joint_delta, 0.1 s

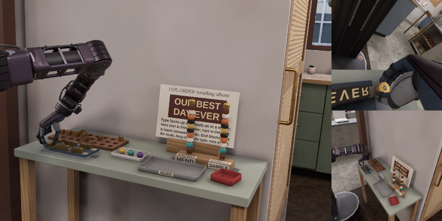R joints 99 18 -130 91 -34 55 74, 391 -8 31, -1 -1 -100, -82 57 0, 16, tips 12 25 104, 20 52 105, 5 55 106, -9 36 47, -18 35 43. Torso joints 642. Base. Camera -551 -1042 462, 84 49 -21, 51 -86 5

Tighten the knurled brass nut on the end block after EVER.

R523558477589496326674484t504522492i498489496m500488495r500500500l501499501 B500500500
